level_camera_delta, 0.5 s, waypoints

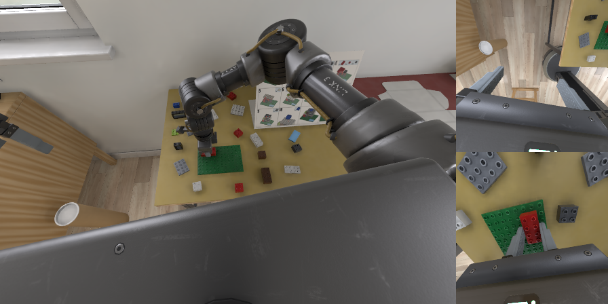R -86 591 316, 0 100 1, -8 -1 100, 31. L -467 305 177, 0 100 0, 99 0 -12, 110. Camera 626, 0 89 46, 100 0 0

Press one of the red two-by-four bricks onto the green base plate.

R501508500499500500486 L500501501500500500500
